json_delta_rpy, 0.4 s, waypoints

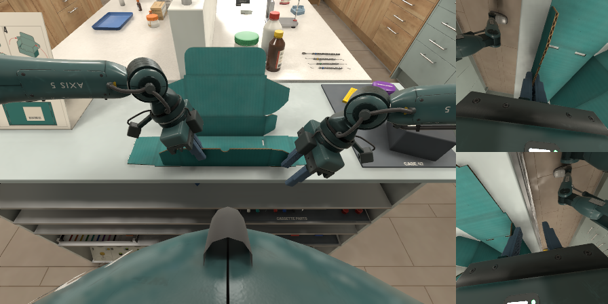R 391 -145 934, 0 43 -91, -100 -1 0, 42. L 433 67 953, -1 -35 -94, 100 0 -1, 3. Base. Head 0 50. Camera 106 0 1346, 64 0 -76, 0 -100 0

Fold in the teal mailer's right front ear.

{"right": {"position": {"x": 36.8, "y": 11.8, "z": -0.1}, "rotation": {"roll": 0.0, "pitch": -0.2, "yaw": -0.2}}, "left": {"position": {"x": -0.6, "y": -0.7, "z": -3.9}, "rotation": {"roll": 0.0, "pitch": 0.4, "yaw": 0.0}, "grip": 0.03}}
